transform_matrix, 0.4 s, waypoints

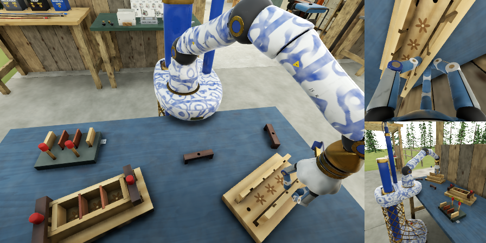R 599 233 105, -2 1 -100, 91 41 -2, 8, tips 0 -16 147, 6 8 143, -5 8 143. Base. Camera 721 -135 570, -68 15 -72, 17 99 4
matrix: -0.415 0.910 -0.023 0.599 0.910 0.415 0.010 0.233 0.019 -0.016 -1.000 0.105; gripper: 0.008; thumb: 0.000 -0.016 0.147; index: 0.006 0.008 0.143; middle: -0.005 0.008 0.143
base: 0.000 0.000 0.000

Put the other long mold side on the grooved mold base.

matrix: -0.417 0.909 -0.019 0.600 0.909 0.417 0.010 0.233 0.017 -0.013 -1.000 0.095; gripper: 0.000; thumb: 0.000 0.002 0.137; index: -0.006 -0.004 0.133; middle: 0.006 -0.004 0.134
